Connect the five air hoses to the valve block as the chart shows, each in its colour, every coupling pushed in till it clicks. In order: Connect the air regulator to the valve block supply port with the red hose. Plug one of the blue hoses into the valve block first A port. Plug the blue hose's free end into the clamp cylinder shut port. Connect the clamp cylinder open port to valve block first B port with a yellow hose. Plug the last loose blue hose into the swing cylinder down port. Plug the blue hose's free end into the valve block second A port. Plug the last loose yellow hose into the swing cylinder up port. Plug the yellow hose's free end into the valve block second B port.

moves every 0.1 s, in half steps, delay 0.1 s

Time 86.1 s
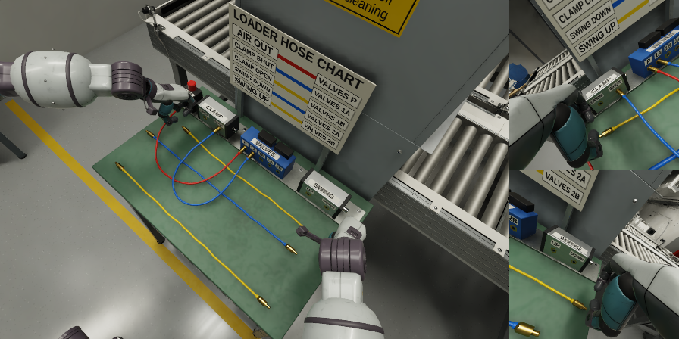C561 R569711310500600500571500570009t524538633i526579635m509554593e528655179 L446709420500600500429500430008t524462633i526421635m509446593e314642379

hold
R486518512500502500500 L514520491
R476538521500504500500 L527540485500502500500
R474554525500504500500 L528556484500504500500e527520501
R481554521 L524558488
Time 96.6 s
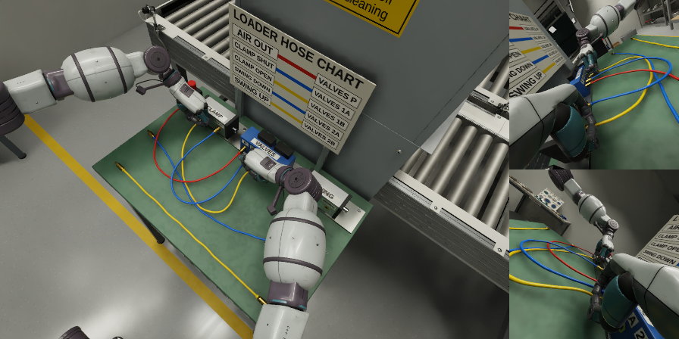C561 R508721374478591536438459566000t525547634i528563635m509556578e512678234 L461720422515599496413515547000t524450633i528436635m509444578e342656377

R501506502m500500501
L513498518
hold
hold
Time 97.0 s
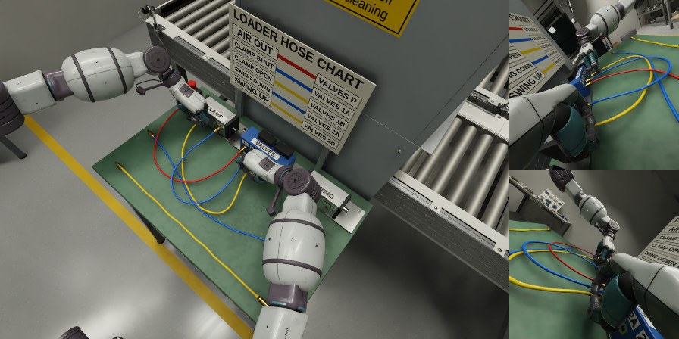C561 R507721374478591536437459566000t526547634i531564636m509556578e512678233 L461720422516599497413515547000t524450633i528437635m509444578e343656377

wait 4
R505508506
R508510506
hold
hold
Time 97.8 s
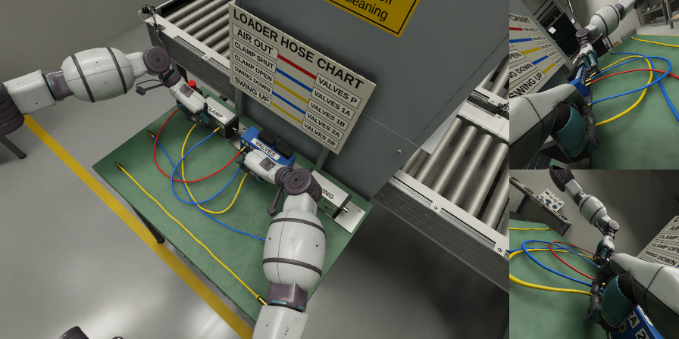C561 R508722374478591536437459566000t526547634i531564636m509556578e512678234 L461720422516599497413515547000t524451633i528437635m509444578e343656377

R504506505498502501500
R511506507497512503500
R516506507495518504500e510494484
R516506507495516504500t500511494i499490494
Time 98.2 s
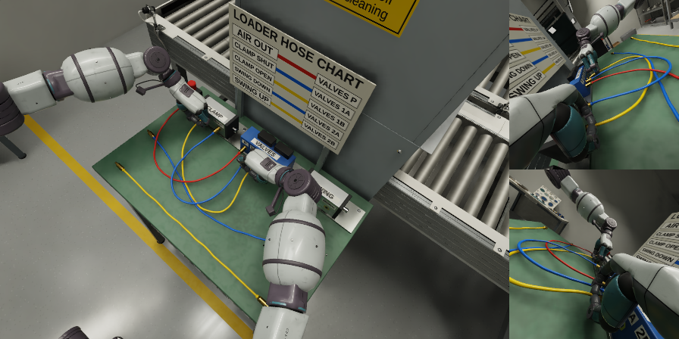C561 R509722375479591535442459570000t526547634i531564636m509556578e512678233 L461720422516599497413515547000t524451633i528437635m509444578e343656377

R513504510497510503500t500510495
Ri499491494
hold
R504506505
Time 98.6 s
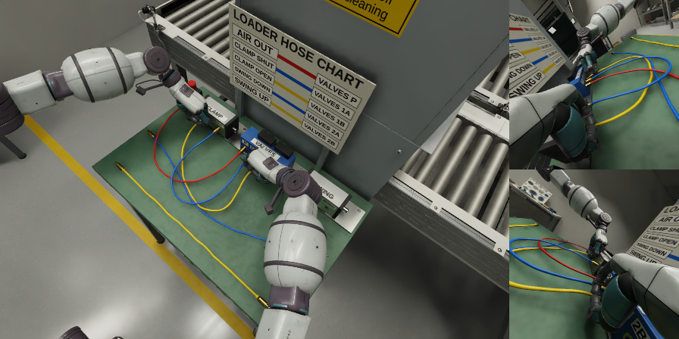C561 R511722375480591535447460574000t526547634i530564636m509556578e513677232 L461720422516599497413515547000t524451633i528437635m509444578e343656377

Rt500510495
hold
hold
R504504507 L508498512e510488502
R506502510 L503498503
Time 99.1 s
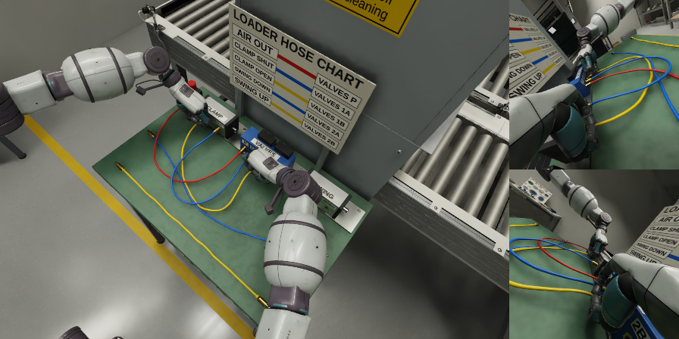C561 R511722375480591535446460574000t525547634i529564635m509556578e513677232 L461720422516599497413515547000t524451633i528437635m509444578e343656377

R506502510 L501498502
R508500509500502500500t500511494i501490494 L500498500
R511500509t500513493i501488492 L499500498
R513500512t501515492i502487491
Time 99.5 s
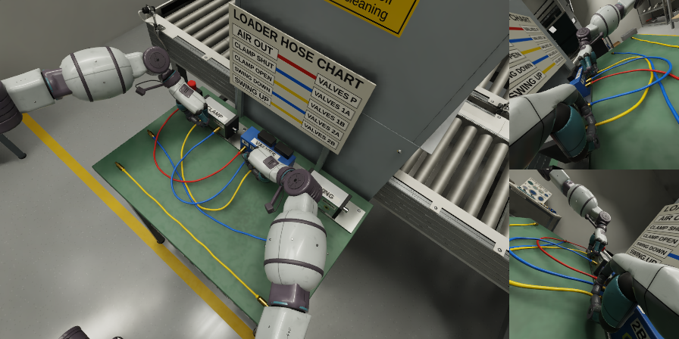C561 R511722376480591535447460574000t525547634i529564635m509556578e513677233 L461720422515599497413515546000t524450633i528436635m509444578e341655378

R514502514t501517491i502485490
R516500513t501519490i502484489
R519500513t502520489i504483488
hold
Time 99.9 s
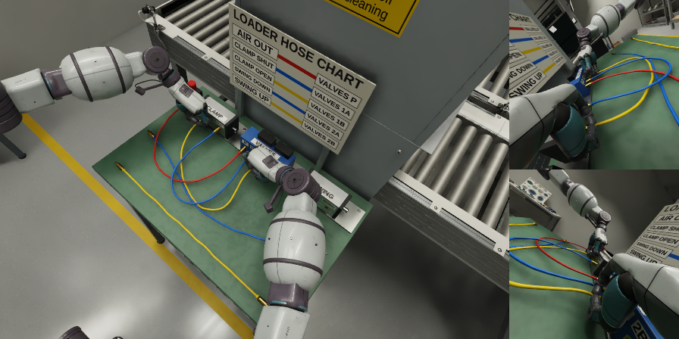C561 R511722377480591535447460574000t526547633i529563634m509556578e513677233 L460720422515599496413515546000t523450633i528436635m509444579e341655377

Ri503483489
hold
R519502510
R515502506 L501502502
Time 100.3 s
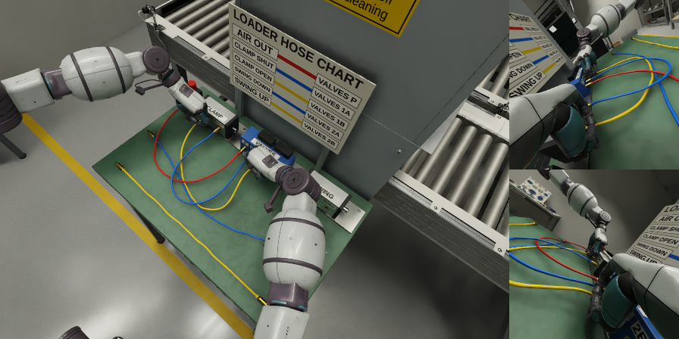C561 R511722377480591535447460574000t526548632i529562634m509556578e513677233 L460720422515599496413515546000t523450633i528436635m509444579e342655377

R511502501 L503502503
R506502498 L503502503
R500502494 Lt503482490i503516490
R498502494 Lt504482489i504516489
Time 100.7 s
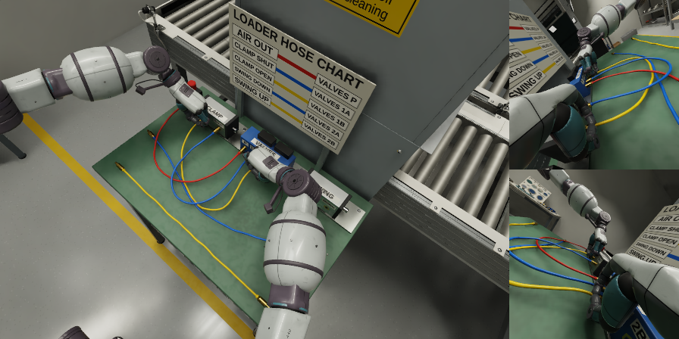C561 R511722376480591536447459575000t526548633i529562634m509556578e513678232 L461720422515599496413515546000t524450633i528436635m509444579e342655377

R495502494t501518490i503485490 Lt504481488i504517488
Rt500514493i502488493m500500499
R499500498t500510495i502492495
L503500503i504517489
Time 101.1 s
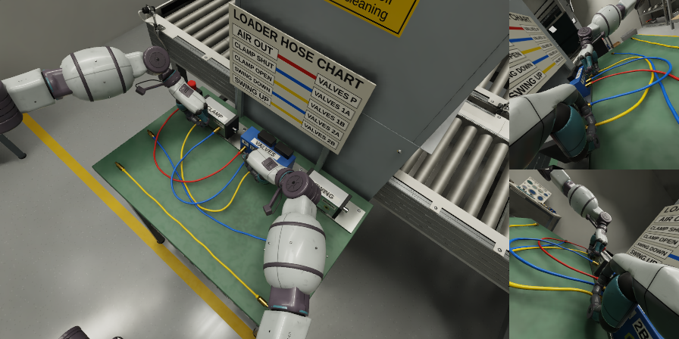C561 R510722375480591535447460575000t526548633i528562635m509556578e513678231 L461720422515599496413515546000t524450633i528436635m509444579e341655378

Rt499509495
Rt498510495i495493495m500500501
hold
Ri497492495
